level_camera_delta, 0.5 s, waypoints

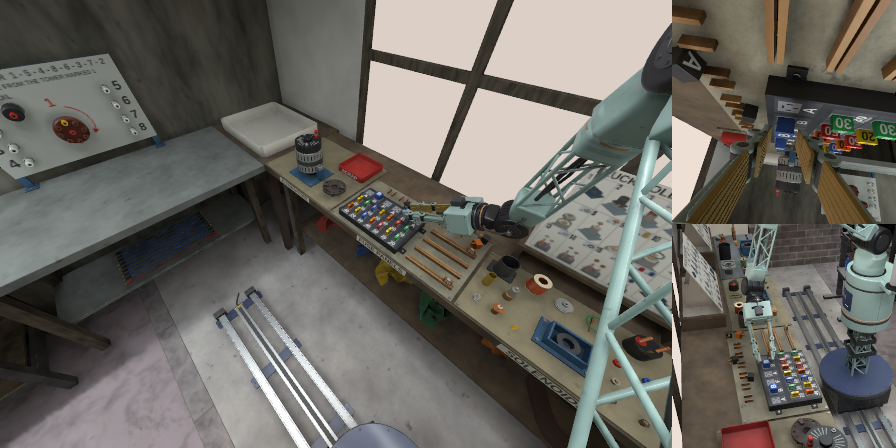R 306 655 660, -60 51 62, -72 0 -70, 42. Base. Camera 711, 0 74 67, 100 0 0

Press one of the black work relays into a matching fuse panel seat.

R517477505502478485495 B500500500
